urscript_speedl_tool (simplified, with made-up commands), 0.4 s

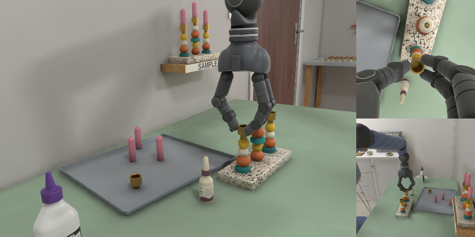R 136 205 669, 1 100 0, 86 -1 -51, 16, tips 0 -20 176, 15 18 177, -15 19 178. Base. Camera 343, -1 27 96, 100 4 0

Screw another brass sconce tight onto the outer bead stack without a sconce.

speedl(in_tool([0.003, 0.001, -0.001, 0.00, -0.01, 1.75]), a=5)
rq_move(253)
set_thumb([0.000, 0.000, 0.000])
set_index([0.000, 0.000, 0.000])
set_middle([0.000, 0.000, 0.000])
set_base([0.000, 0.000, 0.000])
